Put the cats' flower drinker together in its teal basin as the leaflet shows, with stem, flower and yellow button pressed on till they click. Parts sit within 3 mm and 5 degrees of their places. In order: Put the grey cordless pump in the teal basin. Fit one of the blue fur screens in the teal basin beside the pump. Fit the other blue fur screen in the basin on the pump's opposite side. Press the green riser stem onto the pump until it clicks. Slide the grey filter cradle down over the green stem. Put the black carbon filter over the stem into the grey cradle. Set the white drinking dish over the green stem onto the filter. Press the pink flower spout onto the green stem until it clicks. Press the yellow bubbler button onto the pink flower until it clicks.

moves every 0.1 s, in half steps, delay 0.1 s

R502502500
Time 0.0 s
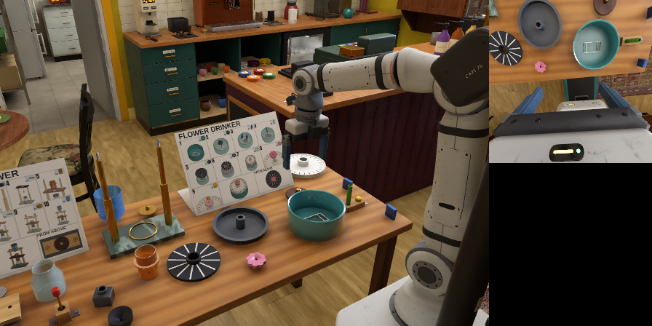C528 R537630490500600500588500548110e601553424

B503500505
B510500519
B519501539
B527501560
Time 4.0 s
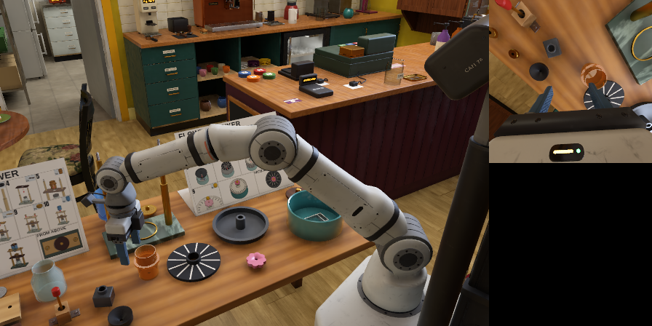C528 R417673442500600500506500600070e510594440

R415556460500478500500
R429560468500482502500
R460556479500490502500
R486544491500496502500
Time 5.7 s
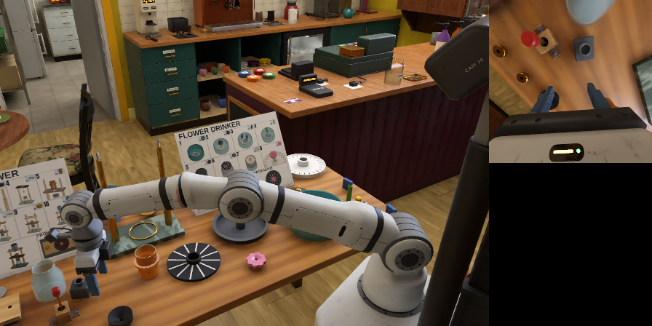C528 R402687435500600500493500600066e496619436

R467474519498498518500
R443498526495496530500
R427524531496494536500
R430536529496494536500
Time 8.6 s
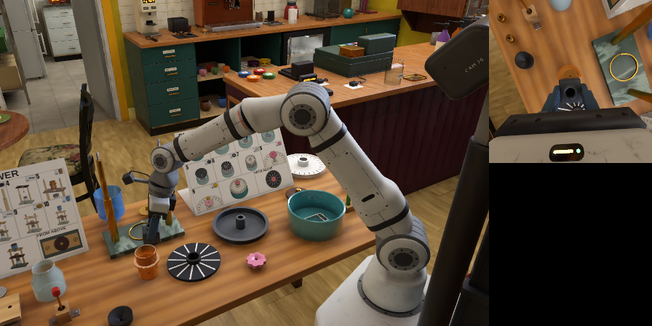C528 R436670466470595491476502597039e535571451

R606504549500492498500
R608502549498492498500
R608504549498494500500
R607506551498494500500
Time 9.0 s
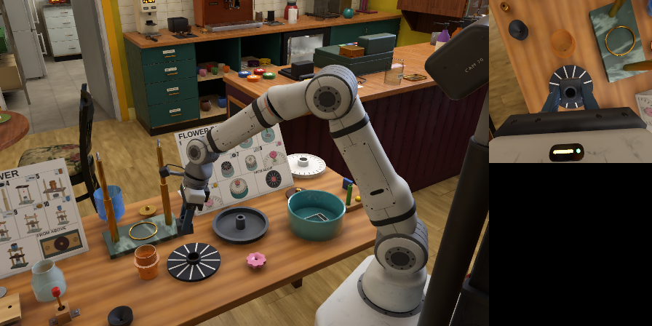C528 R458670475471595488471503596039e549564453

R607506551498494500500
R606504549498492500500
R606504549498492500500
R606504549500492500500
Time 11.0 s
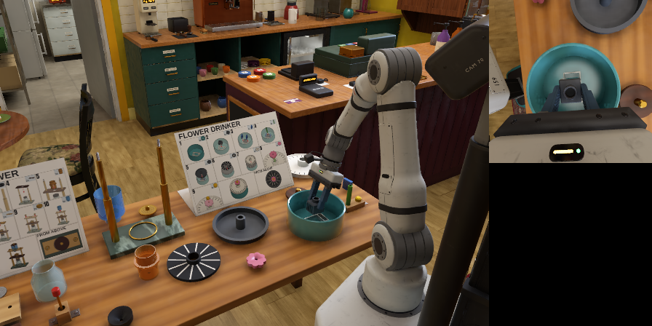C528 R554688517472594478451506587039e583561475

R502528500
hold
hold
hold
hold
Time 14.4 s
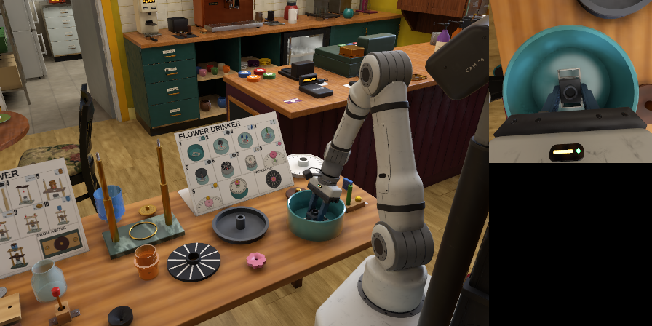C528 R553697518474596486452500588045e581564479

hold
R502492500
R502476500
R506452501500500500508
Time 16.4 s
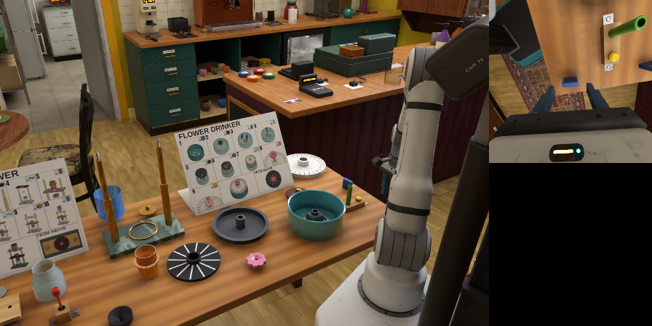C528 R620687527499600500460500592062e603560471

R505520503
hold
hold
hold
hold
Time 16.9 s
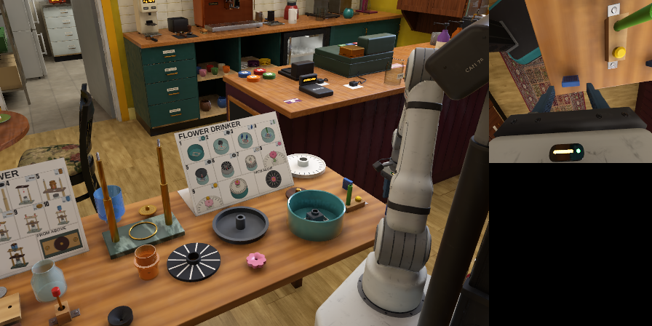C528 R620689527500600500459500591062e603561472

R500514500
R496526499
R496542499500498500500
R498548500
R500544500
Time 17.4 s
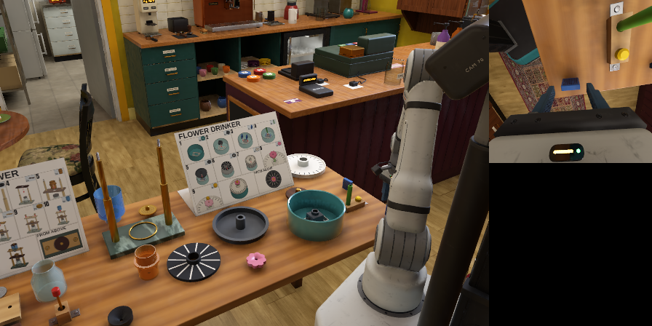C528 R620694527500600500459500591062e605563477

R500532502500500500460
R500520502500500500460
R502512502500500500460
R502506502500500502460
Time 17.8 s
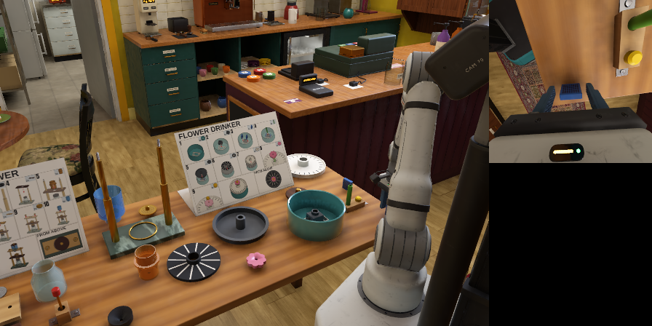C528 R619700527500600500459500591051e606565480

R502502502500500500460
R502502502500500500460
hold
hold
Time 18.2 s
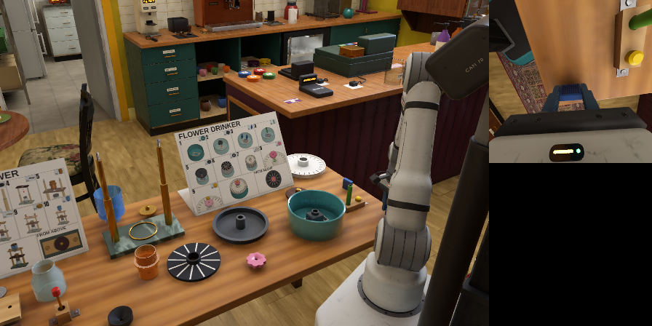C528 R619700527500600500459500591039e606565480

hold
R502484500
R500460500
R495430503
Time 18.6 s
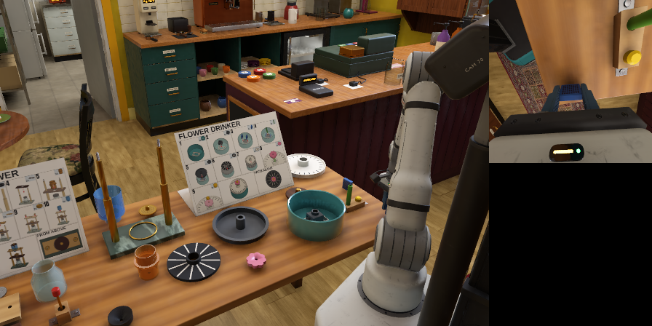C528 R619696527500600500459500591039e605563477

R487414505
R467408509500500498500
R444418512501498496500
R418448516499498496500
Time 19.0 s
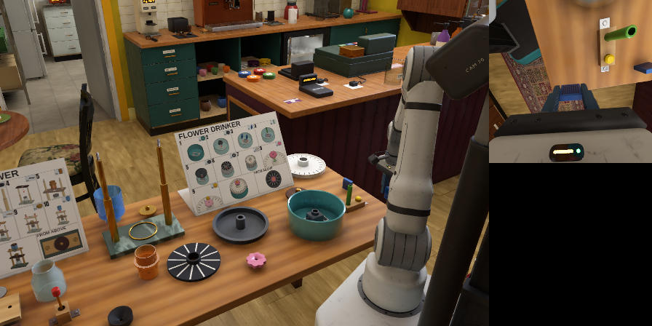C528 R613678528502600501458500591039e598557464

R400480516499498496500
R391498510499498496500
R387500501501496494500
R387498493501496494500
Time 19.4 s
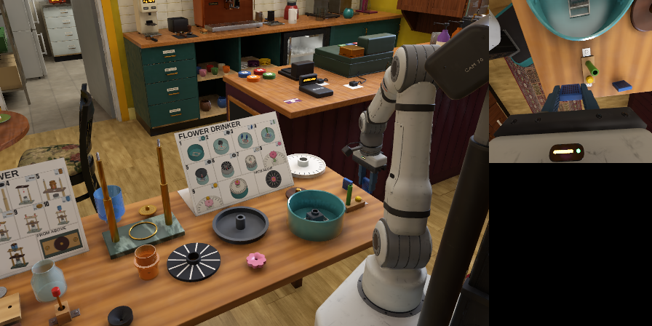C528 R591675530506600500457503590039e591556462

R388498487501496496500
R390500477501498496500
R392500469501498496500
R394500460499498496500
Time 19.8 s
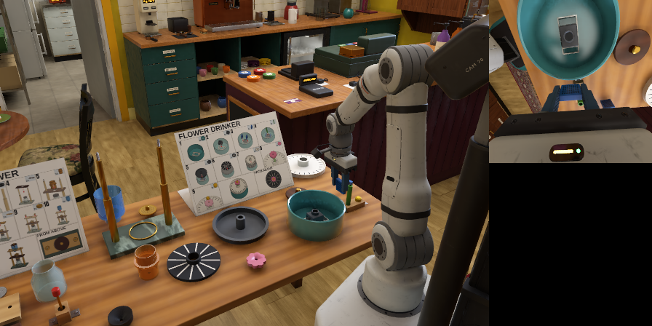C528 R569674526511599502455504589039e584556459

R400502455499496496500
R407516450499496496500
R419536451501498496500
R443566462
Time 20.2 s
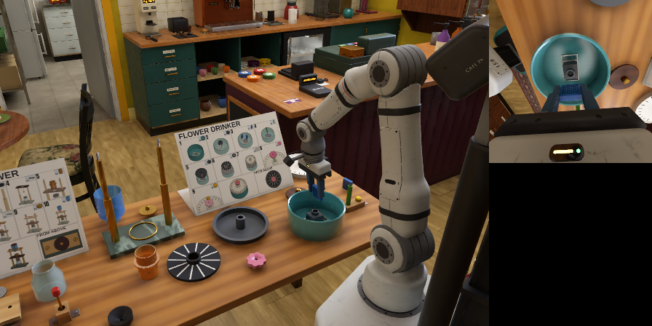C528 R550676516515599502453505588039e577556458

R470586479498500500500
R489578493498500500500
R498556500
R500530500
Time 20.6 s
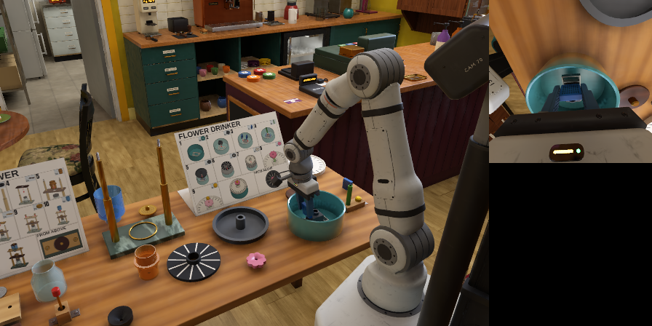C528 R545690513516599502453506588039e570560466

hold
hold
hold
hold
hold
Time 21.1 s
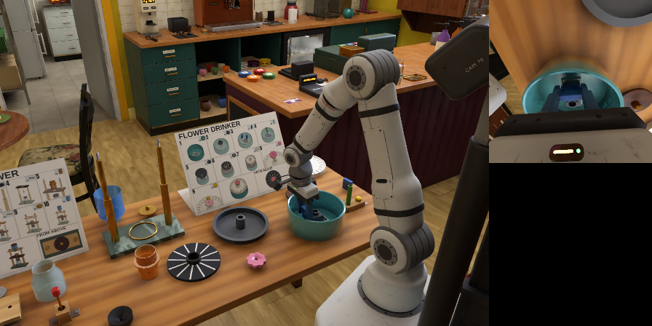C528 R545692513516599502453506588039e569560467

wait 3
R504508501500498500500
R504516501
R504520501
R502518502500500502500
R498512502
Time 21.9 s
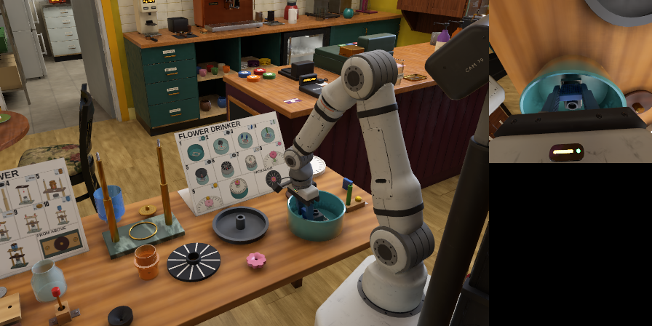C528 R546694513516599502453506588039e568561469

R495508503500500502500
R497506503500500510500
R503508503498500518500
R504512501497500524500
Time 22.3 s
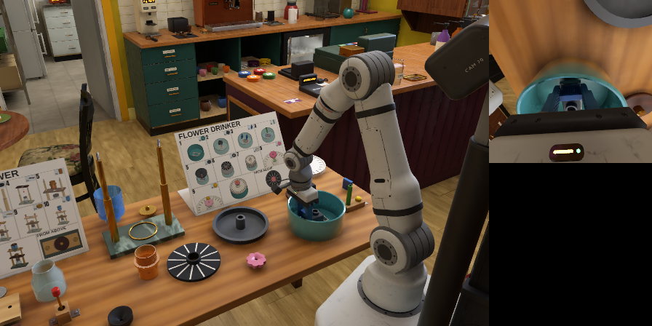C528 R545696513511599502452504588039e569561470

R506514501496500520500
R504514501497500512500
R504514501
hold
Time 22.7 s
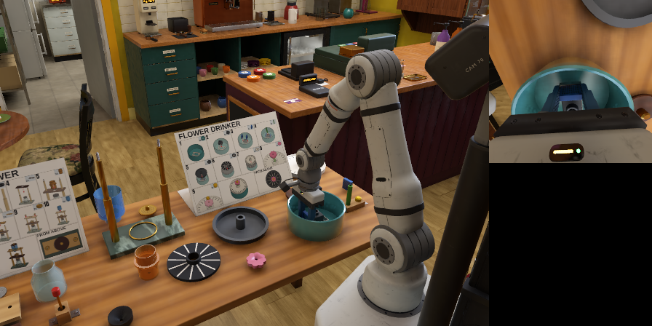C528 R546698513500600500452500588039e571562471

hold
R502504502500500500510
R502504502500500500509
hold
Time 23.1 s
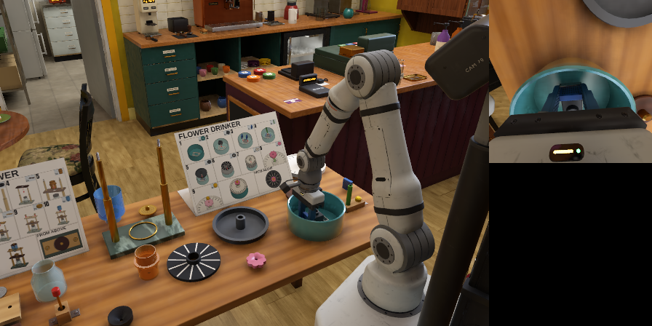C528 R546698513500600500452500588044e571562471

hold
R502500500
R502484500
R503464503500500500509
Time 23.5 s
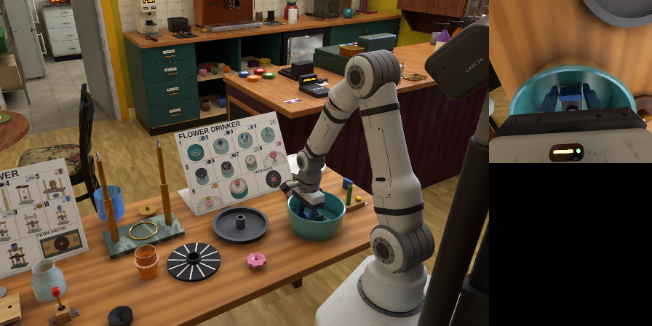C528 R546697513500600500452500588048e572561471

R506438508
R514424518500498500512
R534434541
R553456565498496500500
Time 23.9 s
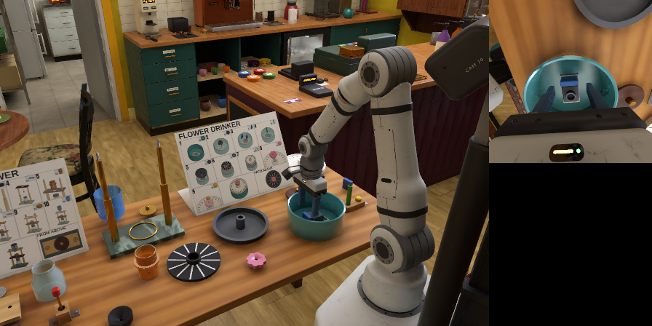C528 R549683517500600501451499587062e578557462

R565482583498496500500
R568498587500494500500
R568506587500494500500
R570506588500494498500
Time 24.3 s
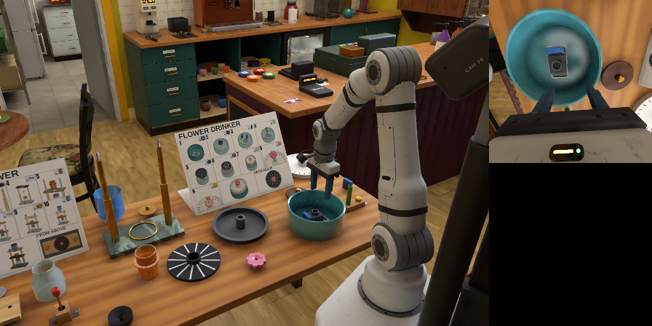C528 R562681533499600500448500585062e582560470

R570506588500494498500
R570506588
R568508587500496500500
R568506587500494500500
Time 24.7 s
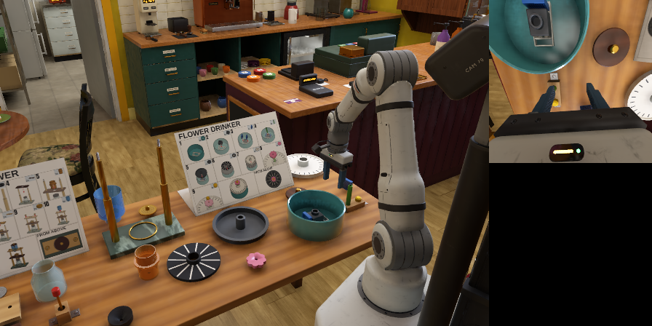C528 R576682551499600499445500584062e586565482

R570506588502494498500
R569508585502494498500
R564516580
R554524568500496500500
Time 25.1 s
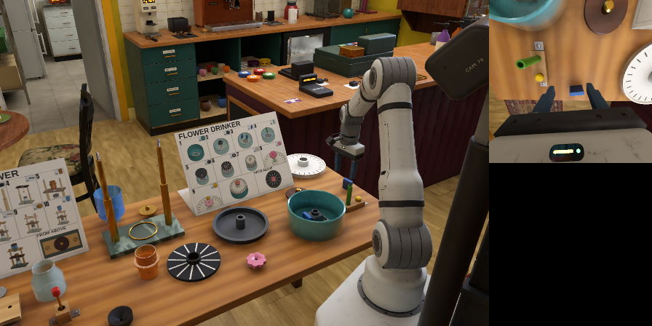C528 R590683568500600500442500581062e592572494

R535532545
R516534522
R505524507
R502512500
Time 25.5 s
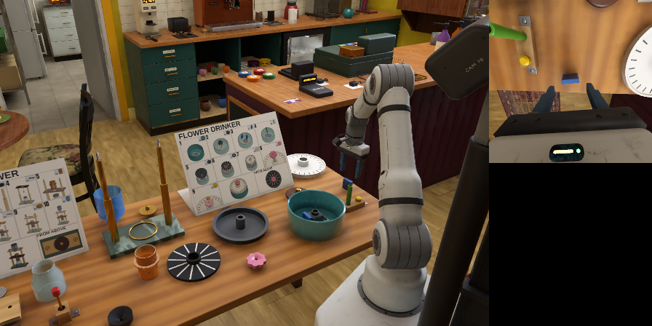C528 R594688573500600500441500581062e594577500

hold
hold
hold
R500514502
R496528499
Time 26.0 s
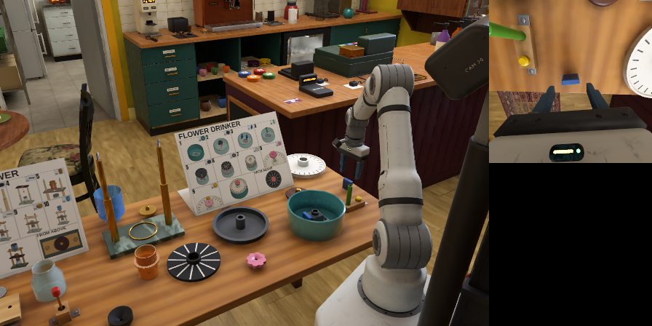C528 R594689573500600500441500581062e594577500

R496544499
R498548500
R500544500
R500534500500500500460
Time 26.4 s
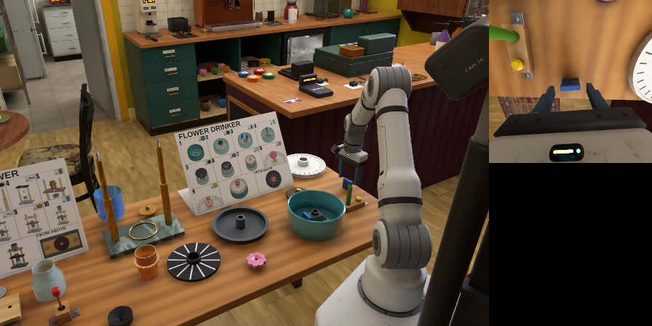C528 R594697573500600500441500581062e593580504

R502520502500500500460
R502512502500500500460
hold
R500504500500500500460
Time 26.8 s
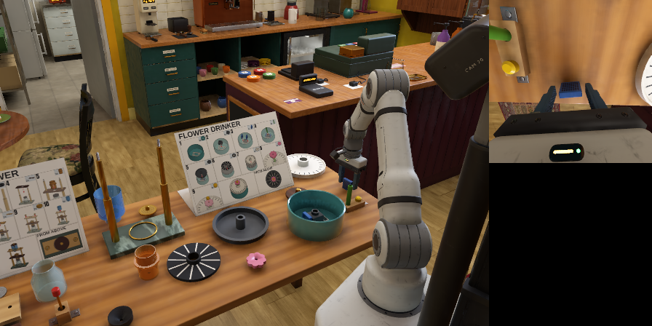C528 R594700573500600500441500581048e593581505

R502504502500500500460
R502504502500500500490
R502504502500500500490
R502504502500500500490
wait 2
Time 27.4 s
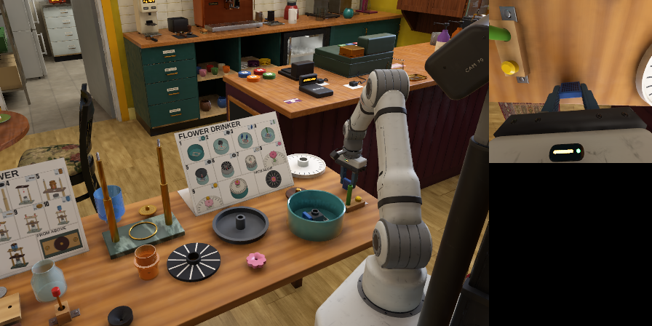C528 R594700573500600500441500581039e593581505

R500484500
R500462498
R496434491500500502500
R490418481498502502500
R476414462495502503500
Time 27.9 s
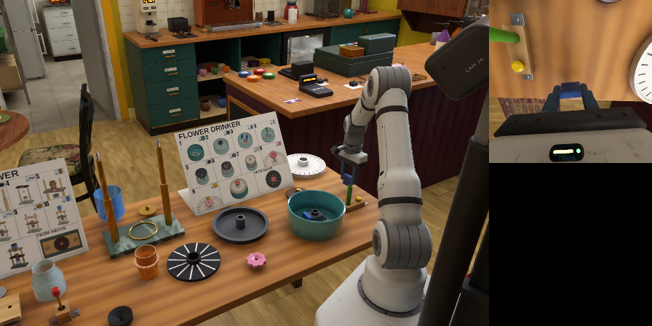C528 R593691571499600500441500581039e593575498

R462424440495504503500
R452446421495506505500
R447466410493508505500
R444484405490508506500
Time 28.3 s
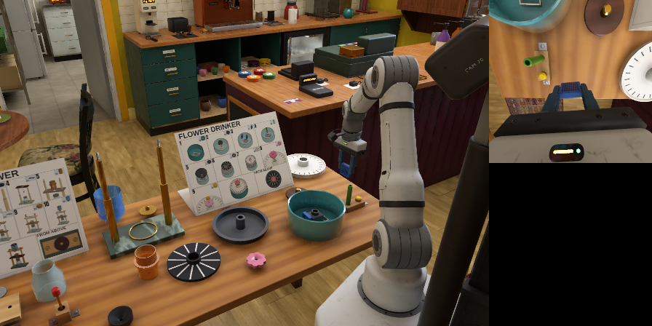C528 R585676558497600498444500583039e590565484

R442494405490506506500
R442498403492506506500
R442500403493508505500
R443516407493508505500
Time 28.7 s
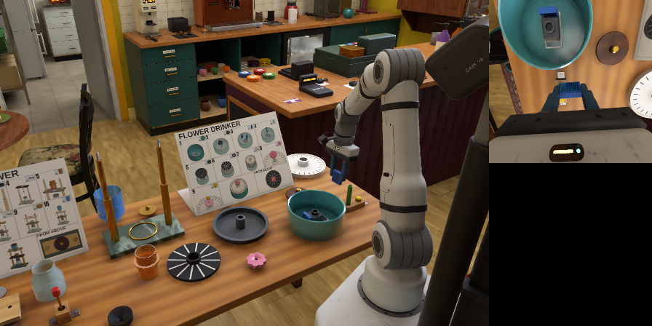C528 R572674539494600493448503585039e586559470

R447538416490506506500
R461566438493504505500
R478580462
R489574483498502502500
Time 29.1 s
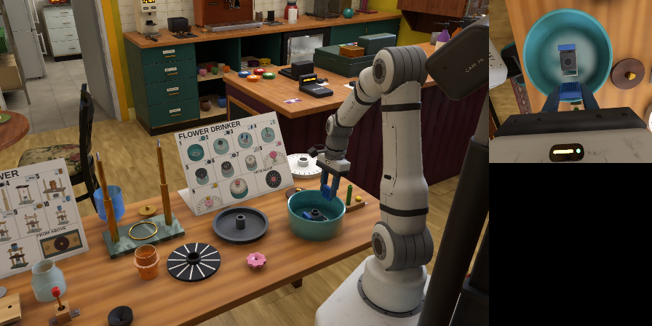C528 R563683523491599489451505587039e583559470

R497552497
R502528500
hold
hold
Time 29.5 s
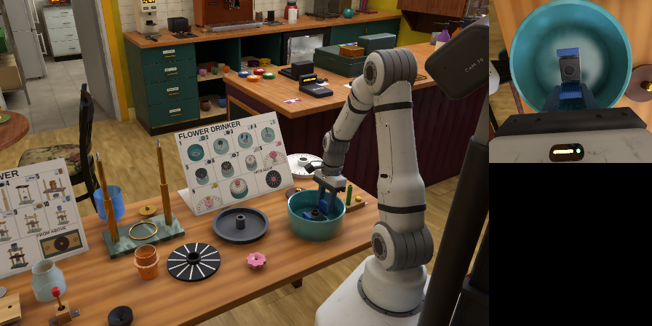C528 R562692522490599488452506588039e582561475

hold
hold
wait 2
R500510502
R498516502
